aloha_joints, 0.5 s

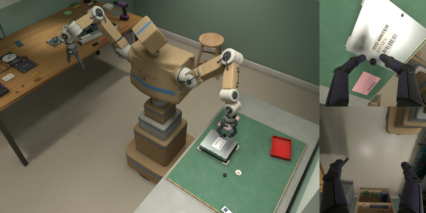R joints -3 146 9 97 -78 55 21, 309 -468 268, 0 0 -100, 0 100 0, 126, tips 0 -74 146, 0 74 147. L joints 19 141 -54 118 -41 30 -139, 149 591 104, 1 0 -100, 51 -86 1, 30, tips 0 23 145, 0 -23 146. Torso joints 392. Base. Camera 1207 914 1386, -57 -43 -70, -59 81 -2
[0.332, 2.464, -0.936, 2.062, -0.721, 0.532, -2.430, 0.23, 0.000, 0.023, 0.145, 0.000, -0.023, 0.146, -0.055, 2.555, 0.155, 1.686, -1.358, 0.962, 0.369, 1.00, 0.000, -0.074, 0.146, 0.000, 0.074, 0.147, 0.392, 0.000, 0.000, 0.000]

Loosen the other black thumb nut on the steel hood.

[0.547, 2.425, -0.971, 2.148, -0.922, 0.464, -2.841, 0.24, 0.000, 0.024, 0.145, 0.000, -0.023, 0.146, -0.057, 2.557, 0.155, 1.684, -1.357, 0.962, 0.369, 1.00, 0.000, -0.074, 0.146, 0.000, 0.074, 0.147, 0.392, 0.000, 0.000, 0.000]
